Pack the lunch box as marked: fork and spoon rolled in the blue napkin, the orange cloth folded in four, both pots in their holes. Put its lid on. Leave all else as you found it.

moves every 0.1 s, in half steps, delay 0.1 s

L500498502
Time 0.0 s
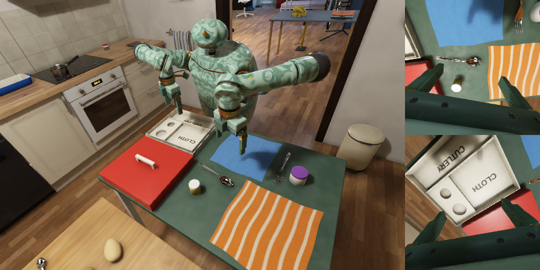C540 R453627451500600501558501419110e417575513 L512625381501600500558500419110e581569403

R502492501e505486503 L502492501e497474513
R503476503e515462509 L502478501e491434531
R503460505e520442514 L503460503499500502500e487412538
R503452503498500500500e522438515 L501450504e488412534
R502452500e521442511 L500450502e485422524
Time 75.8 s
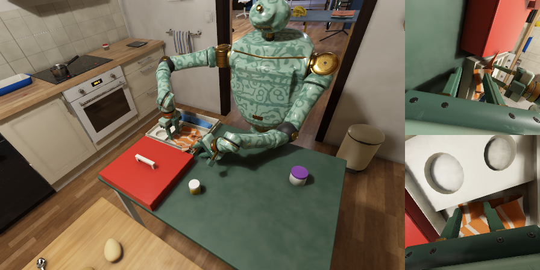C540 R447668450500600500562500579044e442598521 L477662415432558545452418532043e579649418

hold
hold
hold
L500498500500500500478
hold
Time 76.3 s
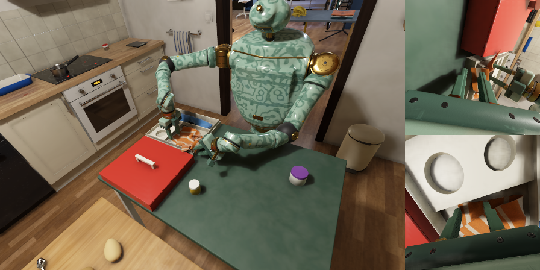C540 R447668450500600500562500579044e442598521 L477662415432558545452418532008e579649418

hold
L501500501
hold
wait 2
L512492492504500507517
L523486484506500513540
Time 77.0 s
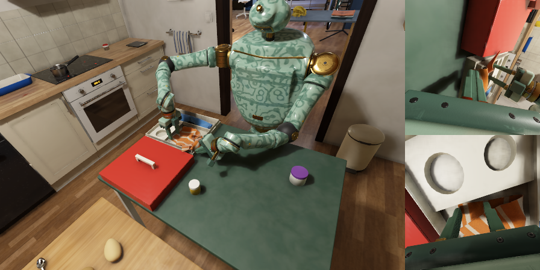C540 R447668450500600500562500579044e442598521 L477662415431557545452418531000e580649418

L525486486508500515540
L520486490509500513536
L517484489509500513500
L517486489508500512500
L510490493
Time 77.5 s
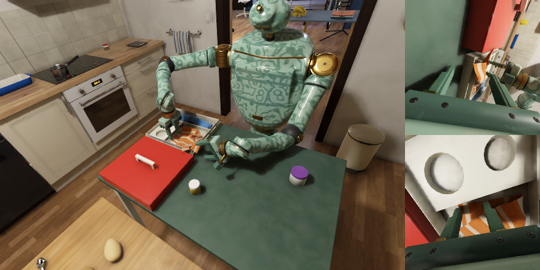C540 R447668450500600500562500579044e442598521 L483658411425544549463410525070e586653418

L504496499503500503500
hold
hold
hold
L485500508
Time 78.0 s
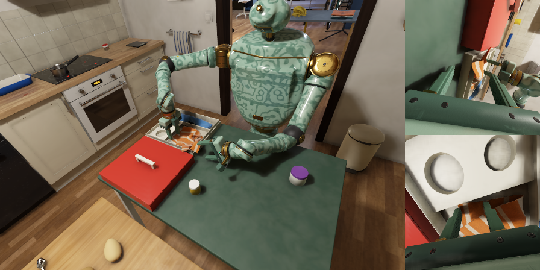C540 R447668450500600500562500579044e442598521 L484657411424542550465409523070e586654418

L471500516
L467500520499500499500
L467500520
L467500517
L469500517500500500469
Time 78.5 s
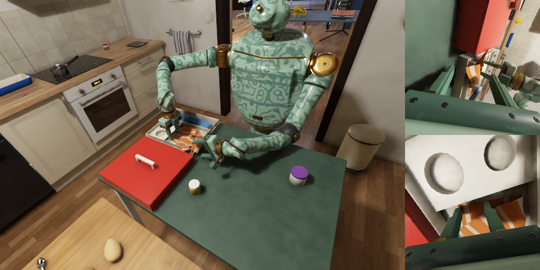C540 R447668450500600500562500579044e442598521 L476657415424542550465409523070e579650420

L485498508
L504496499500500500460
L513496494500500500470
L510496493
L506496497
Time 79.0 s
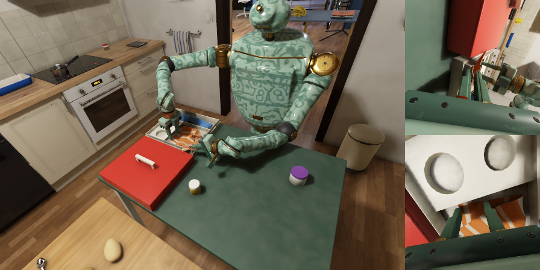C540 R447668450500600500562500579044e442598521 L475657415425542550465409523008e579650420

hold
hold
L500498500500500500495
hold
hold
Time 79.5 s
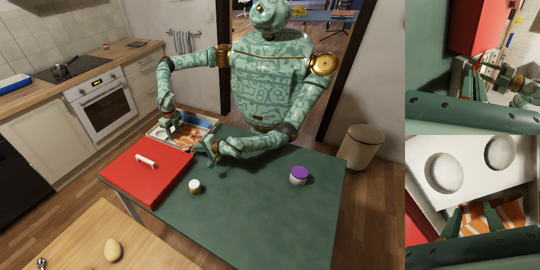C540 R447668450500600500562500579044e442598521 L475657415425542550465409523002e579650420

L501500501
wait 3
R501504501
R504514502499502501500
R504518502
R501512501
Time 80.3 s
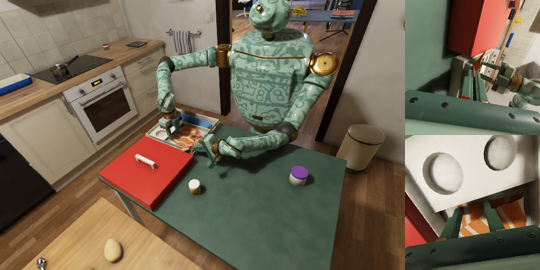C540 R447669450500600500562501578044e442599521 L475657415425542550465409523002e579650420

hold
R501508501
R503506503500500500490
R505506506500500500490
R508506509500500500490
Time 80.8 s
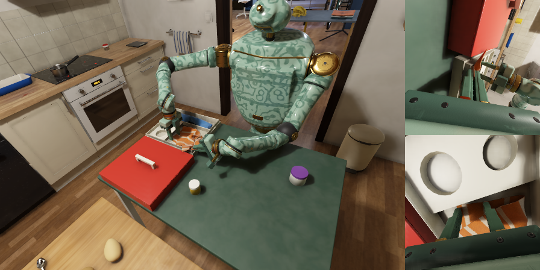C540 R448669451500600500562500578034e442599521 L475657415425542550465409523002e579650420

R508506512499500501490
R508506512499500501490
R508506512500500500490
R507506510501500499490
R505506509500500500493
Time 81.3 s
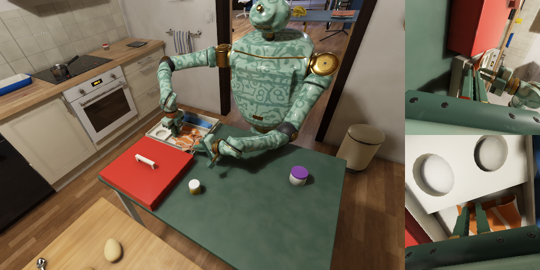C540 R450669453500600500562501578013e442599524 L475657415425542550465409523002e579650420

R504506507500500500493
R501506504500500500495
hold
hold
hold
R500490500500500500508
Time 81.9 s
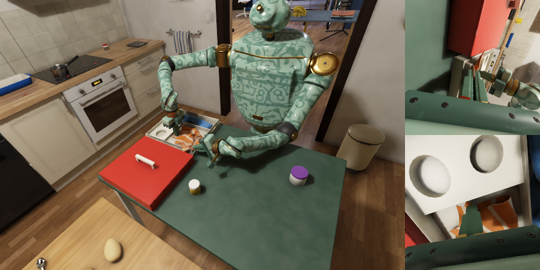C540 R450669454500600499562501578000e442599525 L475657415425542550465409523002e579650420

R500482500500500500525
R497482497
R494486497501500499523
R493490495
R492494494
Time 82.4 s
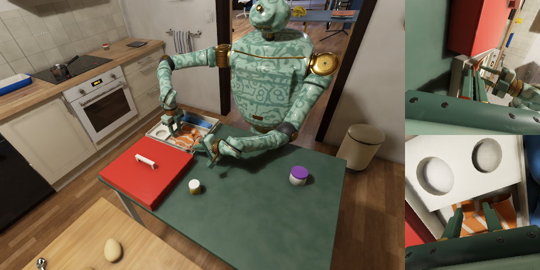C540 R449666453500600500562500578048e442598524 L475657415425542550465409523002e579650420

R494496497
R499496499
hold
hold
R500502500499498501512
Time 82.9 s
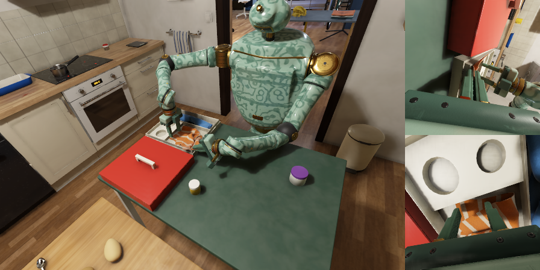C540 R448665452500600500563500578048e442598524 L475657415425542550465409523002e579650420

R499512501500492503500
R497524503501486501500
R499528501500490500500
R501524501500496500500
R501520501
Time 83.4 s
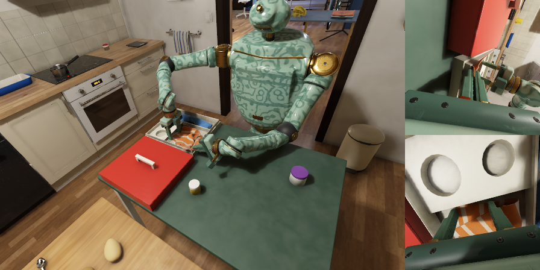C540 R448669452500600500557500582060e442599523 L475657415425542550465409523002e579650420

R501516501
R500512503
R500510503499500501490
R501508504 L500498500
R501506504497500503490
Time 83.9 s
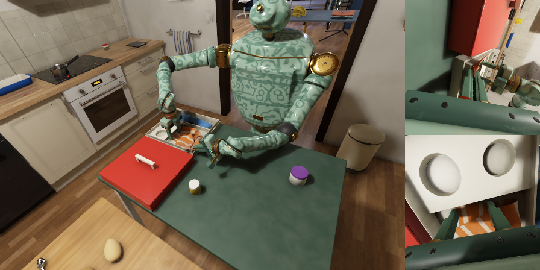C540 R448669453501600501556499583050e442599523 L475657415425542550465409523002e579650420

R501506504497500503490
R501508504499500501490
R503508506500500503490
R503508506500502503490
R504506507499502501490
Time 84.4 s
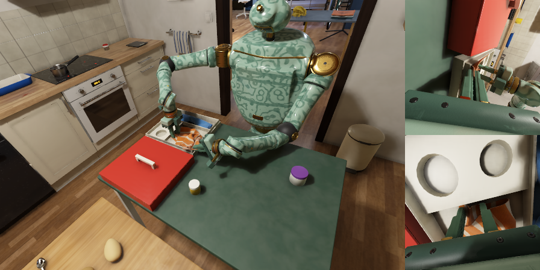C540 R449669453500600500556500583029e442599524 L475657415425542550465409523002e579650420

R503508506499500501490
R503508506500500500490
R503506506500500500495
R503508506501500501495
hold
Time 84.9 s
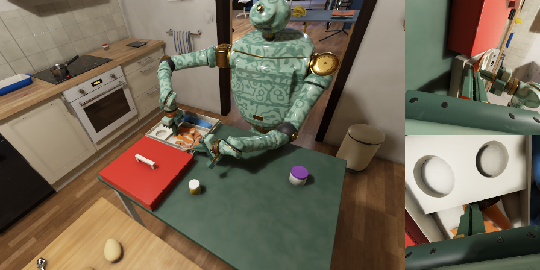C540 R449669454500600500556501583003e442599525 L475657415425542550465409523002e579650420

hold
R501506504500500500500
hold
hold
R504484496 L510478496495490491500
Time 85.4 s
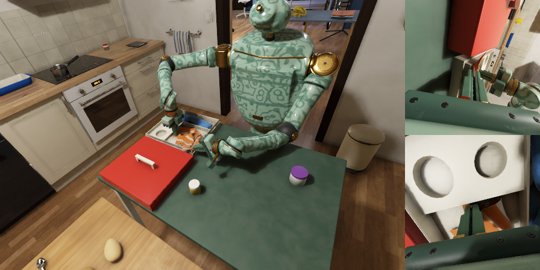C540 R449669455500600499557501582003e442599526 L475657415425542550465409523002e579650420

R509460486 L519456491490482480500
R512442481 L525446488488478475500
R512438481 L527446489490476474500
R509438481501500499500 L527446489490476474500
R511440479 L529446487489478473500e489462464
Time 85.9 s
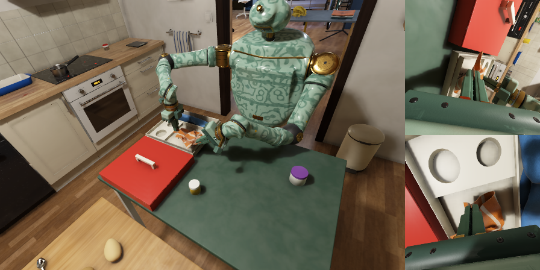C540 R452655450500600500557500582003e442594522 L481643412427562529442422521002e582646412

R514442477 L529448484489478473500e486454464
R515446475 L532450482491476473500e488448463
R517450474 L535454482497472473500
R517456474 L536458480501470475500
R517460474 L538460476503472476500
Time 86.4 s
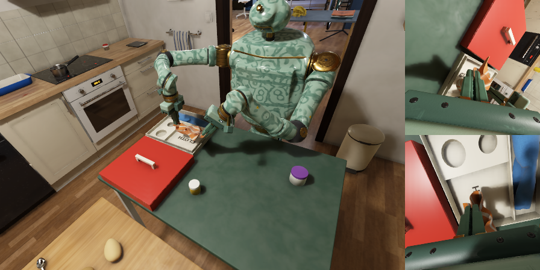C540 R456641443500600500557500582003e443588514 L490631407440579508421439508002e580633402

R520462471 L538462476503472476500
R521462470 L539462475503470476500
R521462470 L539462475503470476500
R521462470 L542462475504470475500
R521462470 L542464475505470476500
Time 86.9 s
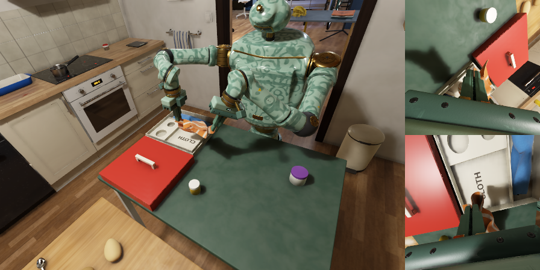C540 R461631435500600500557500582003e445582505 L501621400458591496411458483002e582614391

R521464470 L542464475504470478500
R523466468 L541464474503470476500
R527468464 L545464470504470478500
R530468459499498499500 L548466464505470482500
R539466451 L556466454508470485500e538444485
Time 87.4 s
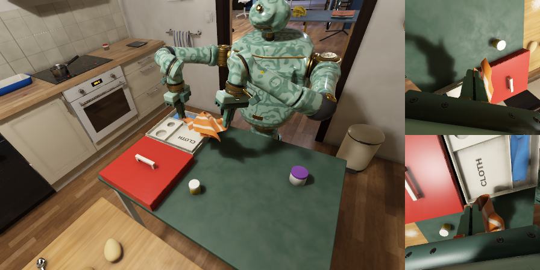C540 R467621425500600500556500583003e450577494 L512612392479597490413476456002e588592385

R545468445 L560466448510468488500
R547470438500498500500 L562468443510466488500e549440488
R548472437 L562470441510466488500e550440492
R550474439 L562468441510466488500e545452496
R550474439 L562470443509466489500e537458499
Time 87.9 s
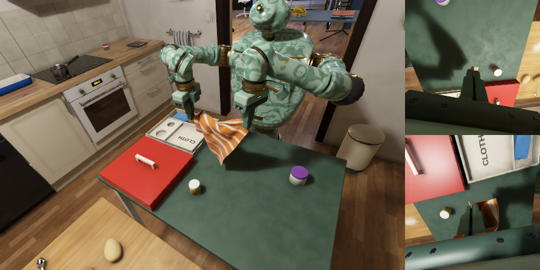C540 R480614408500600501556499583003e461571477 L529603376492600495430491430002e600578382

R545474440500498500500 L558472445509468489500e532450503
R541478449 L550476451508472490500e527456508
R524488473 L530484473503484494500
R506494492 L510494493500494497500
hold
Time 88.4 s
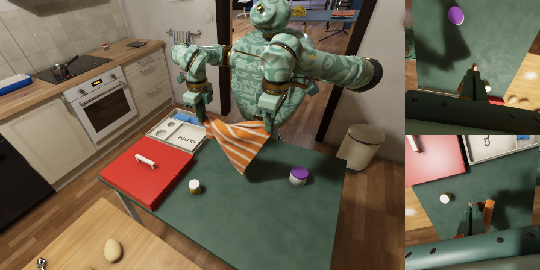C540 R488609398500600501555499584003e473568467 L540599366500600500445499417002e605569383

hold
hold
L501498501
hold
hold
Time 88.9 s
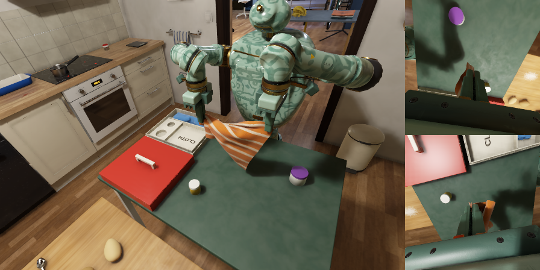C540 R488609398500600500555500584003e473568467 L540599366500600499445500417002e605569383

hold
hold
hold
hold
hold
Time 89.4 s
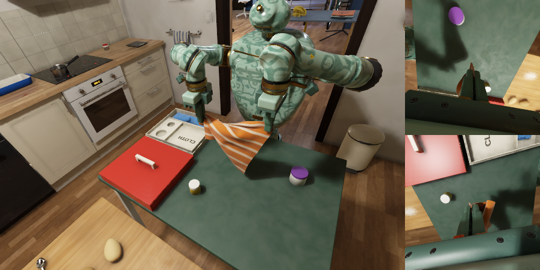C540 R488609398500600500555500584003e473568467 L539599366500600499445500417002e605569383

hold
hold
hold
hold
hold
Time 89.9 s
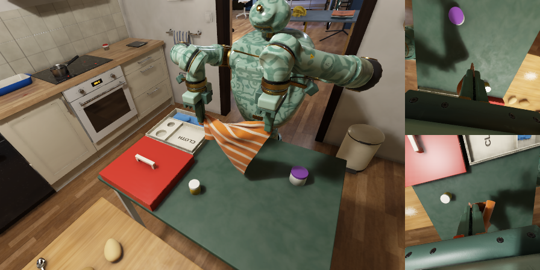C540 R488609398500600500555500584003e473568467 L539599366500600499445500417002e605569383

hold
hold
hold
hold
hold
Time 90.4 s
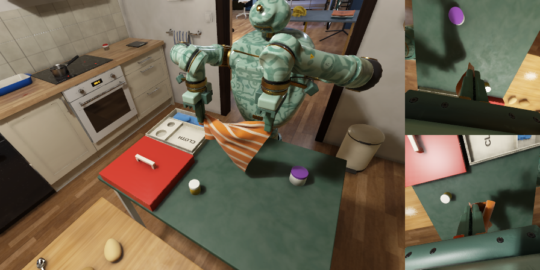C540 R488609398500600500555500584003e473568467 L539599366500600499445500417002e605569383

hold
hold
hold
R479514503 L477514505500502500500
R456532508 L456532508
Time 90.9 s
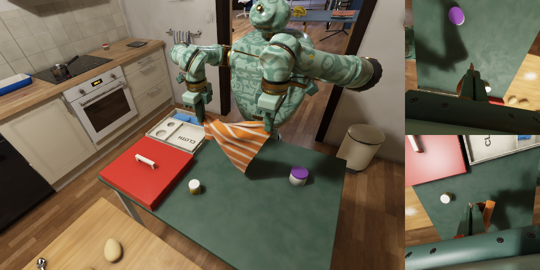C540 R486610398500600500555500584003e472569467 L538600366500600500444500417002e603570384

R443544512499500499500 L443544512500504500500
R448546515 L448546517500506500500
R480546529 L479552530500508500500
R515544540499500501500 L512556540500512500500
R537542547 L535554544501514501500
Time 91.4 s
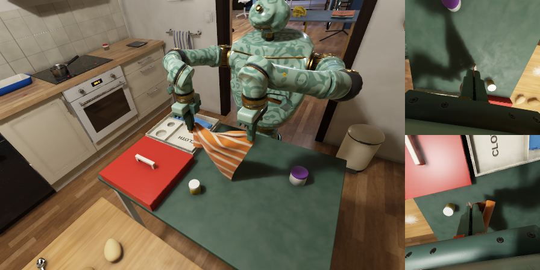C540 R478623404500600499555500584003e462577474 L529614373501600499439500421002e598579383

R547542549 L543552547501514501500
R549540550 L546552547500512500500
R549540550 L546552547501512499500
R550540549 L546552547501514499500
R552542548 L547552546501514499500e541544492
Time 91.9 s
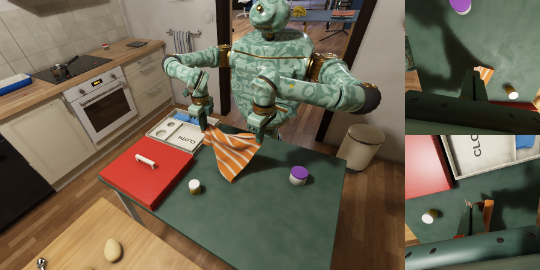C540 R491635417500600499555501584003e455585481 L541629385500600499429499429002e612589378

R550542543 L546552542501512499500
R551544541 L546554539501512499500
R551544538500502500500 L546556536501512499500
R548544535 L547558533501510499500
R548544532 L544556530500510500500
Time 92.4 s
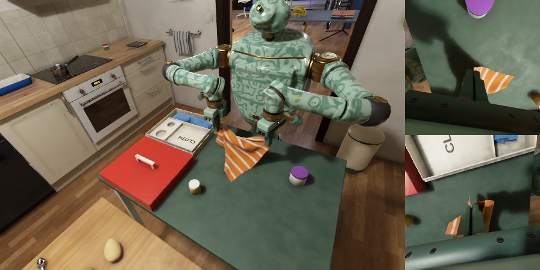C540 R504646427500600499555501583003e454592481 L552642395500600500422500437002e621598378

R548544532 L544556530500510500500
R547546530 L544558530501510499500
R545546529 L544558530500510497500
R543542526 L538554527499508499500
R537536523 L534548523500508500500e532540514
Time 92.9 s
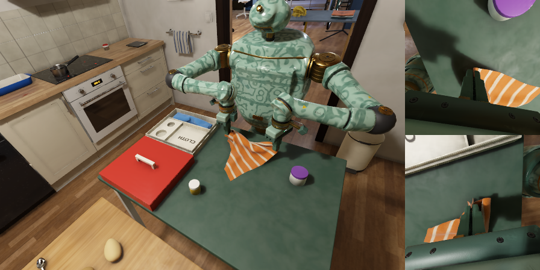C540 R517659436500600499555501583003e457603477 L565659403500600500417500445002e633611380

R530532518 L530544518500506500500e530538516
R526530514501500499523 L525538515500504500500
R515518508 L515522511
L504506504500502500500
L500500500
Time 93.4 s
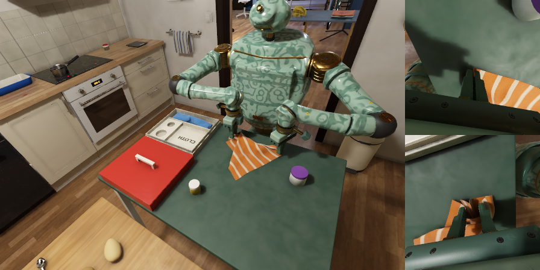C540 R523665439500600500555500583026e460608476 L570667407500600500415500448002e638617383

R500494503
R500468503
R499442501499498501507
R494430487500490500500
R487436465500480500511
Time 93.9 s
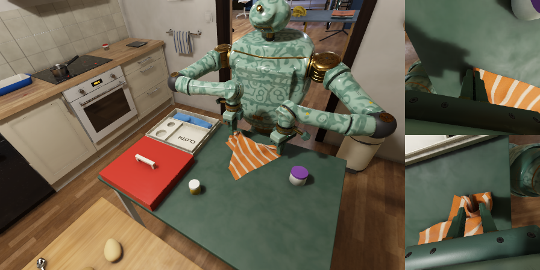C540 R522655438500600499553501585033e459601475 L570667407500600500415500448002e638617383

R479460435500466500500
R476486411500456500505
R473498400501452501500
R474500397499450501505
R475502398497450500500
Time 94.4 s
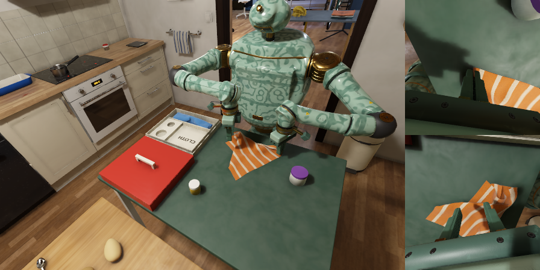C540 R515650414501600500515500599049e465593467 L570667406500600500415500448002e638617383

R478508401499450501503
R482520403499448501500
R486528407496446501500
R490530417496450501500
R492526434499460501500
